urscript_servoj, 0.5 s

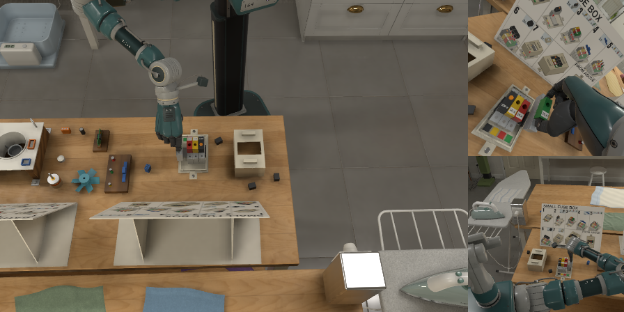R joints 37 99 -48 124 57 -54 61, 438 -396 104, 1 0 -100, 95 -31 1, 25, tips 15 18 124, 15 73 126, 6 44 68, -10 40 61, -21 40 55. Torso joints 694. Base. Camera 1096 -512 1172, -44 21 -87, 38 92 2
servoj([0.6420, 1.7242, -0.8421, 2.1673, 0.9878, -0.9418, 1.0639])
rq_move(188)
set_thumb([0.015, 0.018, 0.124])
set_index([0.015, 0.073, 0.126])
set_middle([0.006, 0.044, 0.068])
set_ring([-0.010, 0.040, 0.061])
set_little([-0.021, 0.040, 0.055])
set_torso([0.694])
set_base([0.000, 0.000, 0.0000])

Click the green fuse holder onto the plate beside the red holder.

servoj([0.6145, 1.6985, -0.8814, 2.2101, 0.8732, -0.9683, 1.2030])
rq_move(227)
set_thumb([0.016, 0.033, 0.122])
set_index([0.017, 0.057, 0.122])
set_middle([0.006, 0.044, 0.063])
set_ring([-0.010, 0.042, 0.057])
set_little([-0.021, 0.041, 0.052])
